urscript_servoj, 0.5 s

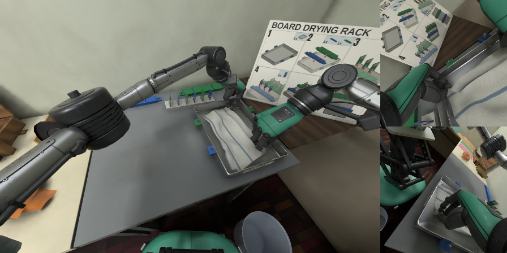R joints 70 69 -52 112 114 -85 -70, 435 -214 28, 0 0 -100, -31 95 0, 0, tips 18 39 123, 23 55 124, 4 45 125, -10 43 56, -22 42 51. L joints 96 -1 -73 53 84 -62 -22, 626 -152 29, -1 0 -100, -32 95 1, 0, tips 13 -40 122, 25 -48 125, 5 -54 123, -10 -43 56, -22 -42 51. Torso joints 124. Base. Head 1 32. Camera 215 2 370, 65 2 -76, 2 -100 -1
servoj([1.2297, 1.1987, -0.9031, 1.9481, 1.9904, -1.4805, -1.2151]) # right
rq_move(255) # right
set_thumb([0.018, 0.039, 0.123]) # right
set_index([0.023, 0.055, 0.124]) # right
set_middle([0.004, 0.045, 0.125]) # right
set_ring([-0.010, 0.043, 0.056]) # right
set_little([-0.022, 0.042, 0.051]) # right
servoj([1.6750, -0.0138, -1.2795, 0.9281, 1.4738, -1.0867, -0.3897]) # left
rq_move(255) # left
set_thumb([0.013, -0.040, 0.122]) # left
set_index([0.025, -0.048, 0.125]) # left
set_middle([0.005, -0.054, 0.123]) # left
set_ring([-0.010, -0.043, 0.056]) # left
set_little([-0.022, -0.042, 0.051]) # left
set_torso([0.124])
set_base([0.000, 0.000, 0.0000])
set_head([0.0251, 0.5654])

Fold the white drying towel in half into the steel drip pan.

servoj([1.2552, 1.1997, -0.8808, 1.9399, 2.0134, -1.5180, -1.2012]) # right
set_thumb([0.017, 0.050, 0.119]) # right
set_index([0.022, 0.050, 0.122]) # right
set_middle([0.005, 0.039, 0.120]) # right
set_little([-0.021, 0.041, 0.052]) # right
servoj([1.7080, -0.0401, -1.2602, 0.8956, 1.4813, -1.1159, -0.3901]) # left
set_thumb([0.017, -0.049, 0.119]) # left
set_index([0.021, -0.039, 0.121]) # left
set_middle([0.005, -0.053, 0.122]) # left
set_ring([-0.010, -0.042, 0.056]) # left
set_little([-0.021, -0.041, 0.051]) # left
set_base([0.000, 0.000, 0.0001])
